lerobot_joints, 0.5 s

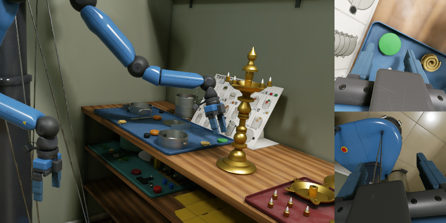R joints 0 -36 111 0 -74 0, 190 -216 748, 0 0 -100, 0 -100 0, 94. L joints 14 37 51 16 -70 -42, 712 313 891, 37 -17 -91, -42 -91 0, 57. Torso joints 743. Base. Camera 785 -1124 1308, -21 95 -24, 97 24 8
{"right_j1.pos": -0.1, "right_j2.pos": -36.3, "right_j3.pos": 110.7, "right_j4.pos": -0.3, "right_j5.pos": -74.5, "right_j6.pos": 0.2, "right_grip.pos": 100, "left_j1.pos": 14.0, "left_j2.pos": 37.4, "left_j3.pos": 50.9, "left_j4.pos": 16.1, "left_j5.pos": -69.6, "left_j6.pos": -42.0, "left_grip.pos": 61, "t1.pos": 743.1, "forward.pos": 0.0, "left.pos": 0.0, "turn_left.pos": 0.0}

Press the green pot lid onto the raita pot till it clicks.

{"right_j1.pos": -0.1, "right_j2.pos": -36.3, "right_j3.pos": 110.7, "right_j4.pos": -0.2, "right_j5.pos": -74.5, "right_j6.pos": 0.2, "right_grip.pos": 100, "left_j1.pos": 13.0, "left_j2.pos": 43.6, "left_j3.pos": 34.0, "left_j4.pos": 16.7, "left_j5.pos": -59.4, "left_j6.pos": -44.1, "left_grip.pos": 61, "t1.pos": 743.1, "forward.pos": 0.0, "left.pos": 0.1, "turn_left.pos": 0.0}
